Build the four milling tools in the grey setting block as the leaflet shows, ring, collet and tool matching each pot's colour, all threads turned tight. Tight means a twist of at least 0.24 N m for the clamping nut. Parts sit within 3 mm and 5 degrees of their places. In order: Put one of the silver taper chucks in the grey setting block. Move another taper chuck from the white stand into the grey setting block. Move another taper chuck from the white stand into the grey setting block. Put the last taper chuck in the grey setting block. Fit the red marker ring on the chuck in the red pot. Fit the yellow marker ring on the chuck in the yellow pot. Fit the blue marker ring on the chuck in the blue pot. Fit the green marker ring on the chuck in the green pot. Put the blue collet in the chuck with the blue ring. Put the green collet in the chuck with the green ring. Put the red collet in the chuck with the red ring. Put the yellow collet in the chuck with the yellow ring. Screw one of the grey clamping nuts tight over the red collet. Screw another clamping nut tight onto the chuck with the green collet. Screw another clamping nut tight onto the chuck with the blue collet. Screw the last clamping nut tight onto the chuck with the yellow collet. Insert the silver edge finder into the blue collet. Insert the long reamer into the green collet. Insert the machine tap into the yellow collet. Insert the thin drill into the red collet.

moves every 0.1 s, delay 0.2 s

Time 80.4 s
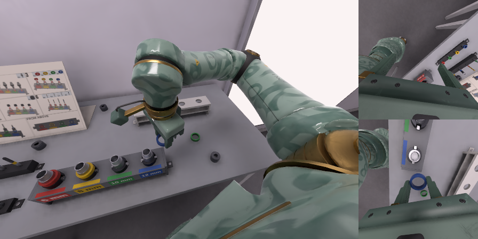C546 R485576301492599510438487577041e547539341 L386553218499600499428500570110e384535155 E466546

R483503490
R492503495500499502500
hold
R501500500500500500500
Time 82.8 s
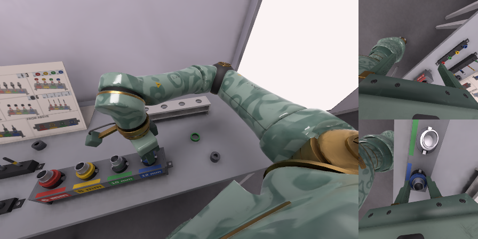C546 R475588295501600501436500577041e530546338 L386554218499600499428500570110e384535155 E466546

hold
hold
hold
R500501499501500500521
hold
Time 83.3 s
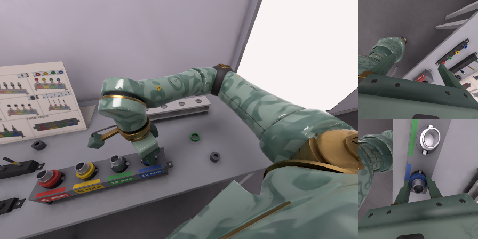C546 R475590295501600501436500577041e531547338 L386554218499600499428500570110e384535155 E466546

hold
hold
R501499500
hold
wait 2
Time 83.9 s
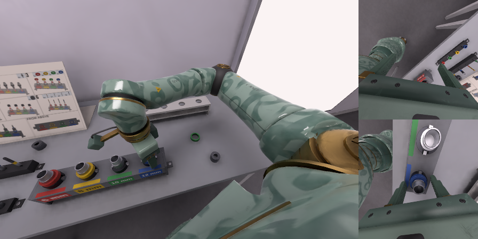C546 R475590295501600502436499577062e530547338 L386554218499600499428500570110e384535155 E466546

R500491500
R501481501
R507474505
R514476512499498500500
R525489521499496500500
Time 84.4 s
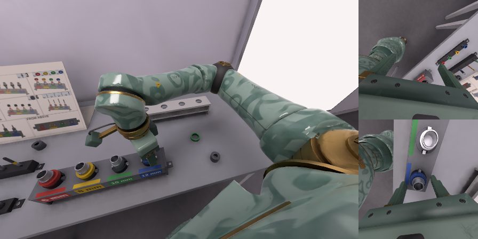C546 R475586295501600502436499577062e530545338 L386554218499600499428500570110e384535155 E466546

R535505528500496500500e548503506
R539514531500496500500e557509504
R538517531500495500500e556508499
R538520531500495499500
